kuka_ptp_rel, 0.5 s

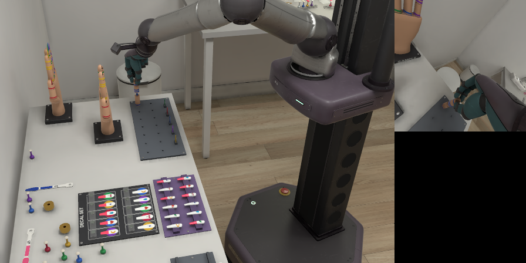R joints -13 61 -61 96 35 28 37, 496 -327 864, -2 0 -100, 7 -100 0, 6, tips 15 35 124, 24 57 125, 6 56 125, -10 43 55, -22 42 51. Torso joints 654. Base. Camera 922 966 1629, -37 -72 -58, -90 44 1

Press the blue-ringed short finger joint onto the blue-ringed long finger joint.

PTP_REL {A1 0.72, A2 0.52, A3 0.88, A4 0.08, A5 0.37, A6 -1.02, A7 -0.19}
GRIP(0.0)
